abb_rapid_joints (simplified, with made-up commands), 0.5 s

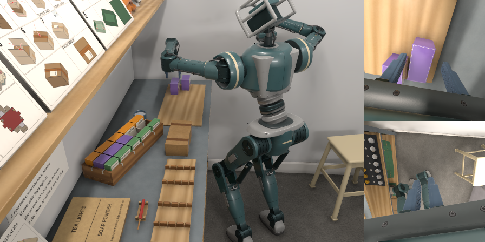R joints 99 64 -75 119 -75 109 73, 369 -275 250, 1 -1 -100, -27 -96 1, 15. L joints 88 36 -86 67 -92 93 -3, 578 253 125, -1 0 -100, 57 82 -1, 68. Torso joints 334. Base. Camera -1243 1093 943, 78 -38 -49, -45 -89 -3
T_ROB_R: MoveAbsJ [99.1,64.4,-74.5,118.8,-75.3,108.9,73.1], v10, fine, tool0;
T_ROB_R: g_MoveTo 14.8;
T_ROB_L: MoveAbsJ [88.0,35.7,-85.5,67.4,-92.3,92.7,-3.3], v10, fine, tool0;
T_ROB_L: g_MoveTo 67.6;
Set_torso [333.6];
Set_base [0.0,0.0,0.0];

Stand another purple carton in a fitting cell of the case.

T_ROB_R: MoveAbsJ [99.1,64.4,-74.5,118.8,-75.3,108.8,73.0], v10, fine, tool0;
T_ROB_L: MoveAbsJ [88.0,30.0,-85.7,60.3,-93.1,91.9,-4.0], v60, fine, tool0;
Set_base [-0.1,0.1,0.0];
